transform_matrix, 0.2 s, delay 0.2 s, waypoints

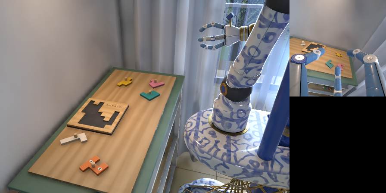R 207 -215 352, 98 -2 -19, -6 -97 -23, 62, tips 0 -46 147, 31 18 147, -31 18 147. Base. Camera 174 819 729, 23 -80 -56, -96 -27 -2
matrix: 0.182 -0.064 0.981 0.207 -0.238 -0.971 -0.019 -0.215 0.954 -0.230 -0.192 0.352; gripper: 0.062; thumb: 0.000 -0.046 0.147; index: 0.031 0.018 0.147; middle: -0.031 0.018 0.147
base: 0.000 0.000 0.000

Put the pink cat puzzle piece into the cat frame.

matrix: 0.182 -0.065 0.981 0.207 -0.240 -0.971 -0.020 -0.216 0.954 -0.232 -0.192 0.352; gripper: 0.041; thumb: 0.000 -0.034 0.147; index: 0.020 0.012 0.147; middle: -0.020 0.012 0.147
base: 0.010 0.027 0.000
